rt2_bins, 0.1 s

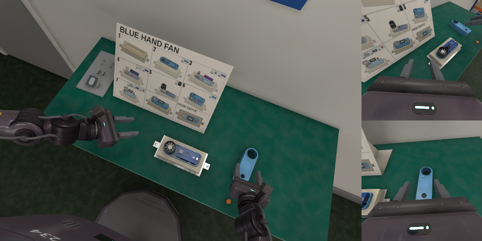R 428 -308 78, 82 4 -57, 4 -100 0, 64. L 402 120 130, 55 -57 -61, -72 -69 0, 43. Base. Camera 227 -88 776, 38 9 -92, 38 -92 6

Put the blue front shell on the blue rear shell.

0 128 127 126 128 128 121 108 128 131 128 128 128 128 154 128 128 128
